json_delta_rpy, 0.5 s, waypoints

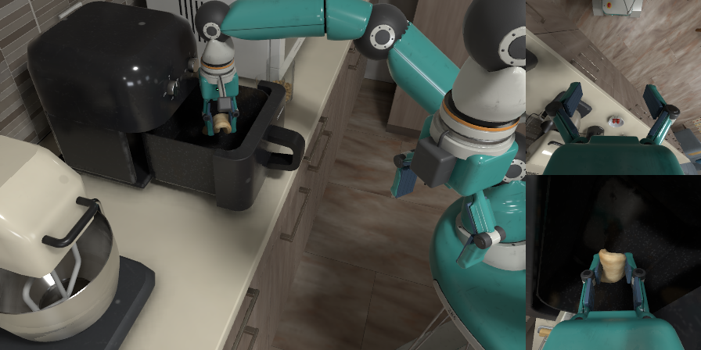R 483 -558 123, 0 -1 -100, 97 -22 1, 35. L 438 -31 345, 0 0 -100, 0 100 0, 96. Camera 753 179 737, -32 -64 -70, -90 44 1

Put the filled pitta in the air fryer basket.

{"right": {"position": {"x": 2.5, "y": -4.0, "z": -58.8}, "rotation": {"roll": 0.1, "pitch": 0.4, "yaw": 0.0}, "grip": 0.35}, "left": {"position": {"x": -0.1, "y": 0.1, "z": 0.0}}}
